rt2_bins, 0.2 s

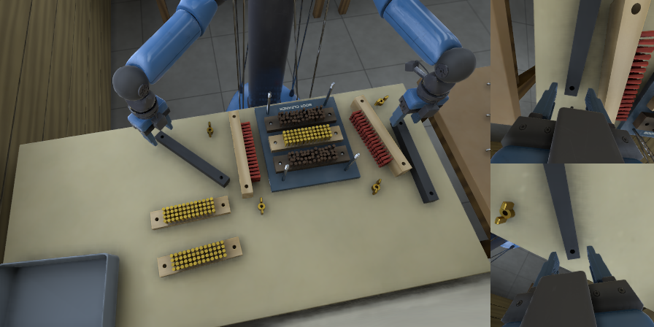R 313 -421 54, 0 0 -100, 70 -71 0, 56. L 393 296 53, 0 0 -100, 0 -100 0, 56. Base. Camera 757 -234 789, -38 5 -92, 17 99 -1

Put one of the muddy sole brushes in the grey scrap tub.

0 133 141 148 128 128 135 103 128 128 137 128 128 128 103 128 128 128
